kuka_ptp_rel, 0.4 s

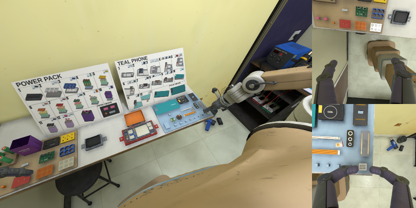R joints 79 89 -119 104 -32 -16 -164, 304 -541 32, 33 -4 -94, -14 -99 0, 22, tips 0 -20 130, 0 19 131. L joints 131 43 -129 124 -67 19 -105, 329 307 236, 0 0 -100, 0 -100 0, 126, tips 0 75 146, 0 -74 147. Torso joints 553. Base. Head -30 50. Camera 84 -41 619, 55 -33 -77, -51 -86 0

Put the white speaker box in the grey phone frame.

R: PTP_REL {A1 -0.02, A2 -0.01, A3 0.05, A4 0.34, A5 0.02, A6 -0.35, A7 0.15}
L: PTP_REL {A1 0.01, A2 -0.02, A3 0.02, A4 0.03, A5 0.00, A6 0.00, A7 0.05}
